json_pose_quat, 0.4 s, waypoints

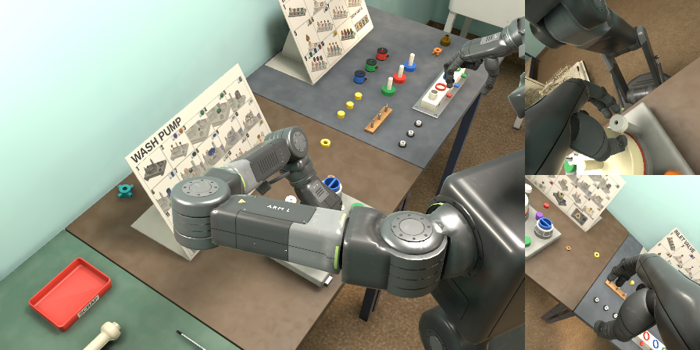R 421 -250 1143, 0 0 -100, 76 65 0, 62, tips 15 9 124, 24 85 126, 6 85 125, -10 40 66, -22 39 60. L 307 190 949, 0 1 -100, 89 46 1, 34, tips 15 -23 124, 24 -72 126, 7 -72 125, -10 -40 61, -22 -40 55. Base. Camera -332 608 1927, 63 -28 -72, -41 -91 1
{"right": {"position": [0.421, -0.250, 1.143], "rotation": [0.002, -0.420, -0.907, -0.001], "gripper": 0.062, "thumb": [0.015, 0.009, 0.124], "index": [0.024, 0.085, 0.126], "middle": [0.006, 0.085, 0.125], "ring": [-0.010, 0.040, 0.066], "little": [-0.022, 0.039, 0.060]}, "left": {"position": [0.307, 0.190, 0.949], "rotation": [0.000, -0.520, -0.854, -0.005], "gripper": 0.034, "thumb": [0.015, -0.023, 0.124], "index": [0.024, -0.072, 0.126], "middle": [0.007, -0.072, 0.125], "ring": [-0.010, -0.040, 0.061], "little": [-0.022, -0.040, 0.055]}, "base": [0.000, 0.000, 0.000]}

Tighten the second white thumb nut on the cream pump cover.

{"right": {"rotation": [0.002, -0.416, -0.909, 0.001], "thumb": [0.015, 0.008, 0.124], "ring": [-0.010, 0.041, 0.065], "little": [-0.021, 0.039, 0.059]}, "left": {"position": [0.306, 0.192, 0.948], "rotation": [-0.004, -0.109, -0.994, -0.002], "thumb": [0.015, -0.023, 0.125], "index": [0.023, -0.070, 0.126], "middle": [0.007, -0.071, 0.125], "ring": [-0.010, -0.040, 0.065], "little": [-0.021, -0.039, 0.057]}, "base": [0.000, 0.000, 0.001]}
